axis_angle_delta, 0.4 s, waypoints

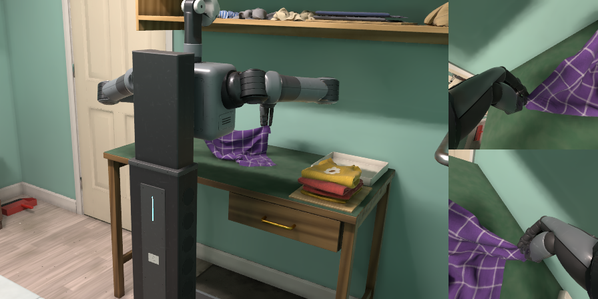R 591 -19 161, 1 1 -100, 90 44 1, 0, tips 15 50 120, 24 55 124, 6 56 124, -13 51 121. L 465 241 158, 0 1 -100, -97 -25 -1, 0, tips 16 -48 120, 24 -57 124, 6 -56 124, -13 -52 121. Base. Camera -1215 -900 637, 82 49 -29, 52 -85 3

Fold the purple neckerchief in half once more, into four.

right position: -2.5 -3.4 0.8; rotation: -0.01 0.05 -1.00 7.4; thumb: 0.5 1.8 -0.9; index: -0.1 -1.4 -0.6; middle: 0.0 -0.8 -0.4; ring: 0.0 0.0 0.0
left position: 0.6 -1.8 0.8; rotation: 0.00 0.02 -1.00 3.7; thumb: 0.4 -1.8 -0.9; index: -0.1 1.6 -0.7; middle: 0.0 0.8 -0.3; ring: 0.0 -0.1 0.0
base: 0.0 0.0 0.0
